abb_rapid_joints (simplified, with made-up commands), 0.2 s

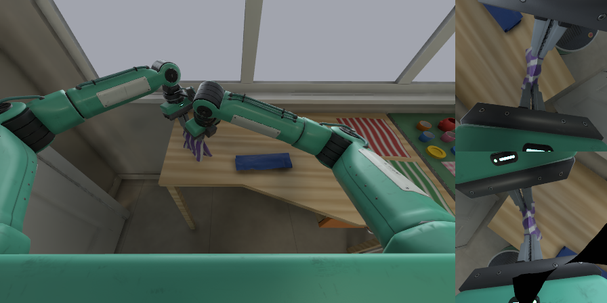R joints 65 10 -71 97 56 -90 32, 574 98 911, 24 24 -94, 72 -70 0, 3. L joints 80 34 -84 85 95 -88 -84, 628 154 899, -17 -17 -97, -72 70 0, 4. Torso joints 612. Base. Head 0 52. Camera 131 1 1396, 61 0 -79, 0 -100 0
T_ROB_R: MoveAbsJ [65.5,9.9,-70.7,96.6,55.8,-89.5,32.0], v10, fine, tool0;
T_ROB_R: g_MoveTo 2.7;
T_ROB_L: MoveAbsJ [79.7,34.4,-84.2,84.8,95.1,-87.8,-84.4], v10, fine, tool0;
T_ROB_L: g_MoveTo 3.9;
Set_torso [612.3];
Set_base [0.0,0.0,0.0];
Set_head [-0.1,52.0];

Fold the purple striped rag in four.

T_ROB_R: MoveAbsJ [66.2,11.9,-70.1,96.2,59.9,-87.7,21.4], v60, fine, tool0;
T_ROB_R: g_MoveTo 1.4;
T_ROB_L: MoveAbsJ [79.3,35.8,-83.5,87.4,94.6,-86.1,-75.0], v60, fine, tool0;
T_ROB_L: g_MoveTo 0.9;
Set_base [0.0,-0.1,0.0];
